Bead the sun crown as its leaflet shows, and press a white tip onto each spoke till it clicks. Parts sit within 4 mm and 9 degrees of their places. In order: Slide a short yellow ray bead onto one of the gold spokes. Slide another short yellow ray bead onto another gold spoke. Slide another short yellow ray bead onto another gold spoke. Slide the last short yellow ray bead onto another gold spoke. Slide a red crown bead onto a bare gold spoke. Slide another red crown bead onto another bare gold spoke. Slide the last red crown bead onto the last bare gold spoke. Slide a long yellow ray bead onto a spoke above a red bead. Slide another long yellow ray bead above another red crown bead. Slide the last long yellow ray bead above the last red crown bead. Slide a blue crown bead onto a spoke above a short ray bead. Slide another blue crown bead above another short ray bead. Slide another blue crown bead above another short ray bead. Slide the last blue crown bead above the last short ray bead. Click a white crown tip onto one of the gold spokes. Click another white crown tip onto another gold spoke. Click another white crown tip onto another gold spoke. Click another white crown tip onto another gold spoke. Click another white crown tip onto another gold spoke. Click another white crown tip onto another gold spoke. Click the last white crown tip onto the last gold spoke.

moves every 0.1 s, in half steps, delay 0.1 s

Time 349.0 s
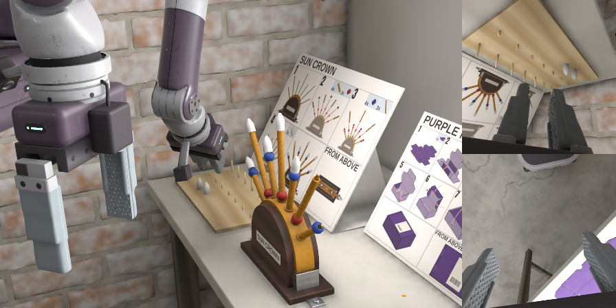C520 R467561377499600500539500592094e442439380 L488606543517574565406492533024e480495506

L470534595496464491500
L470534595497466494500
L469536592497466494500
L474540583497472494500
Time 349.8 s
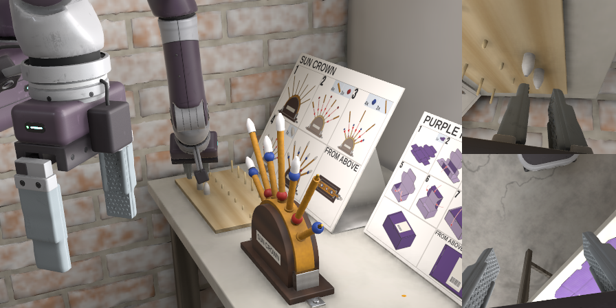C520 R467561377499600500539500592094e442439379 L480622576499577564400500498024e471512525

L499500502500500500500
hold
hold
L502510510
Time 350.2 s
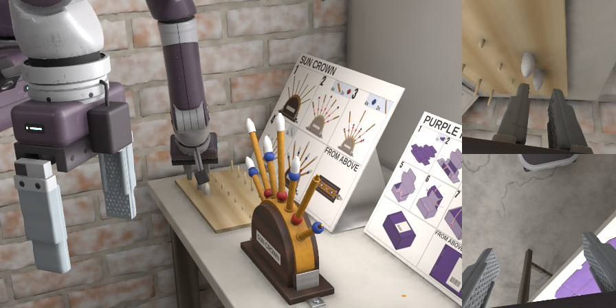C520 R467561377499600500539500592094e442439380 L480623576499577564400500498024e471512525

L502520517
L500524521
L499524520
L498518517
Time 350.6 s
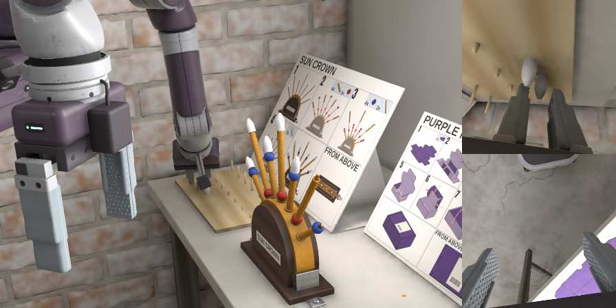C520 R467561377499600500539500592094e442439380 L480628581499577564400500498024e470518527

L498512512
L499506506501500498500
L499502502
L498500499
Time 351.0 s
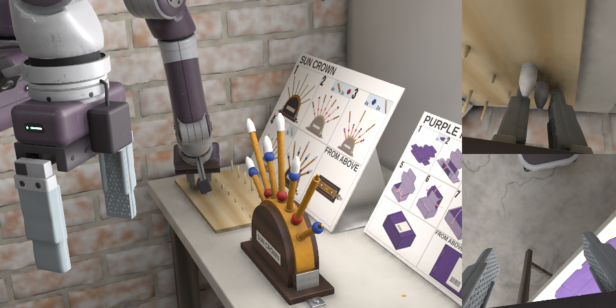C520 R467561377499600500539500592094e442439379 L480630583499576564400501498024e469521527

hold
hold
L498498499500500500483
hold
hold
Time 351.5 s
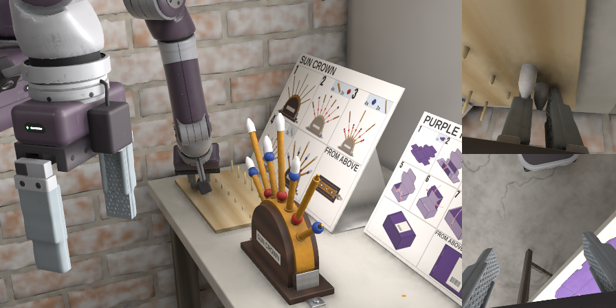C520 R467561377499600500539500592094e442439380 L480631583499576564400500498013e469521527

hold
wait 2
L499484497
L499470493502502501500
L504460466503508504500
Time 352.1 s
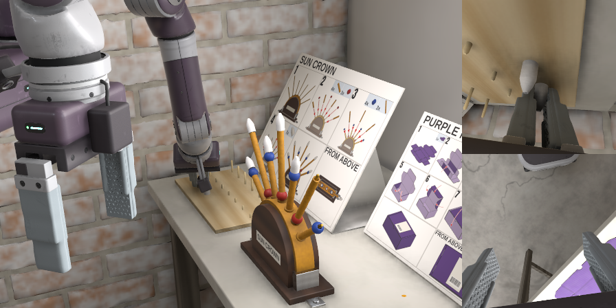C520 R467561377499600500539500592094e442439380 L480628582500576565400500499013e469518527

L510456438505514507500
L514456417508520511500
L518458406508526511500
Re498500499 L520460402507526513500e532468440
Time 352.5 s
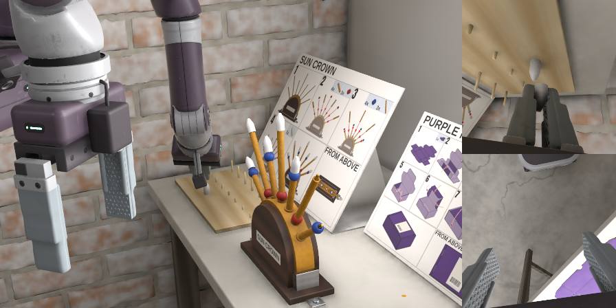C520 R467561377499600500539500592094e442439380 L483618565504573568401494513013e475508519

L518462401509526514500
L518462401510526512500
L520460402508526511500
L523460401508526511500
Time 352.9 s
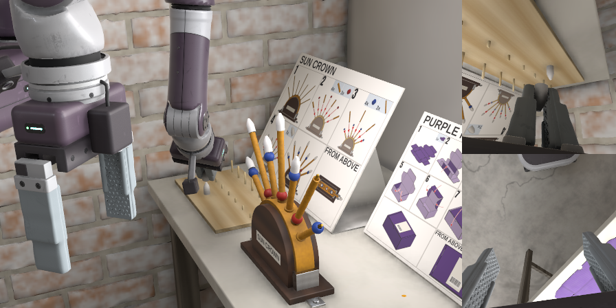C520 R467561377499600500539500592094e442439380 L488610544511570571406483531013e483502503

L525460402510526512500
L528460404510528512500
L530460405507528513500
L533460404507526513500
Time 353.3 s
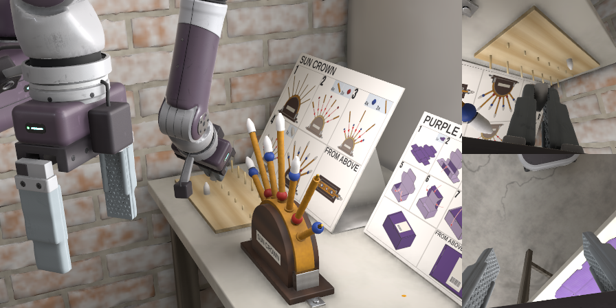C520 R467561377499600500539500592094e442439380 L494602522520567572416473548013e490495481

L536462406510526512500
L541462406510526512500
L542460407508526511500
L542460407507526513500
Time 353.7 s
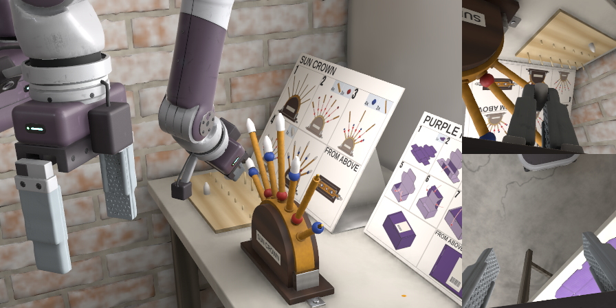C520 R467561377499600500539500592094e441439380 L502594501528564571430463561013e491488458

L544462408507526513500
L545462406508526511500
L543462405508526511500
L543462405509526514500
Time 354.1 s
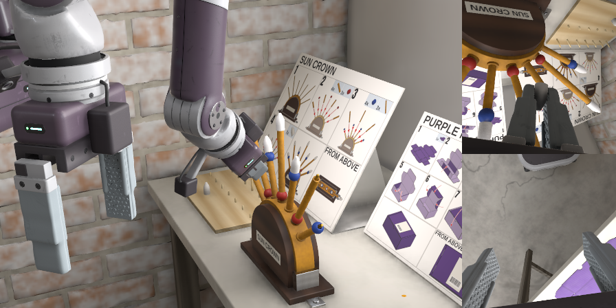C520 R467561377499600500539500592094e441439380 L511585481536563569446454571013e488481442

L543462405509526514500
L546462404508526511500
L550466411506524510500
L561478440506520510500
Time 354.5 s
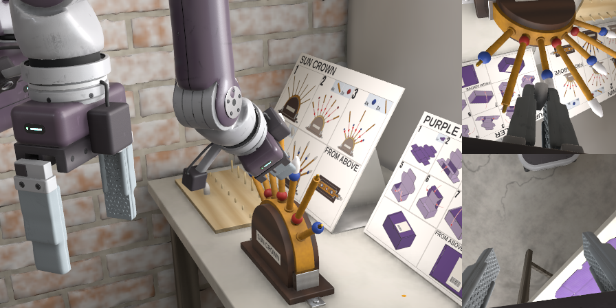C520 R467561377499600500539500592094e441439380 L521577460543563565465445576013e484475431

L572492470505516507500
L559502495503510504500
L536504508
L515502510
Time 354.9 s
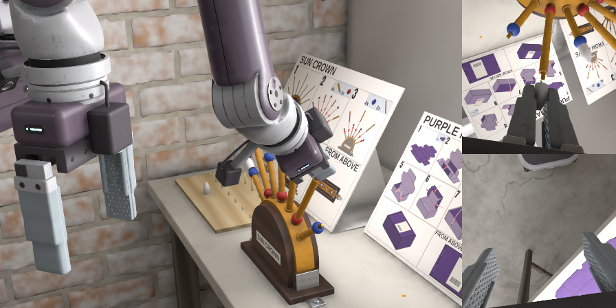C520 R467561377499600500539500592094e441439380 L533577457545563563473442577013e488476433

hold
hold
hold
hold
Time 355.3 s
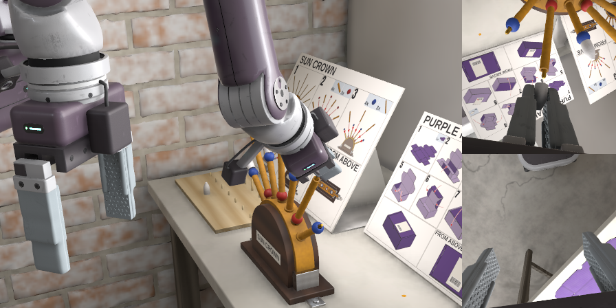C520 R467561377499600500539500592094e441439380 L534577458546562563473442577013e489477433

hold
hold
L497500501
hold
hold
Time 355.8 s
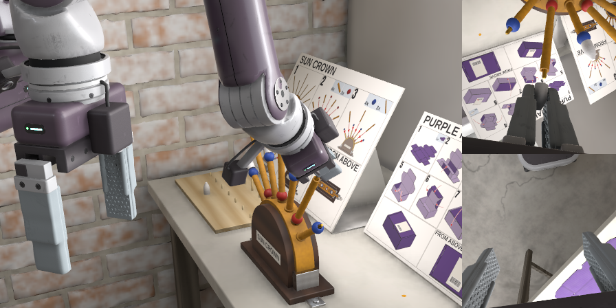C520 R467561377499600500539500592094e441439380 L534577458546562563473442577013e489477433

hold
L498500504
L496502507
L494504508497500501500
L494506508
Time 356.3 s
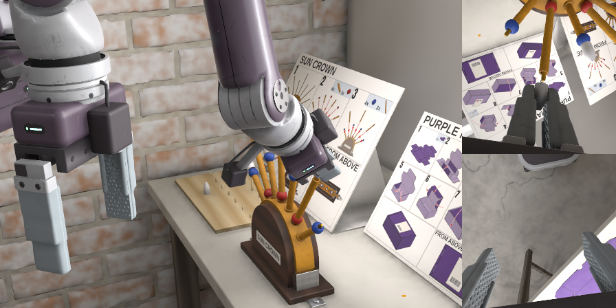C520 R467561377499600500539500592094e441439380 L533578459546563563473443577013e489477434

L495506509500500500500
L496506507
L497506505
L494508506
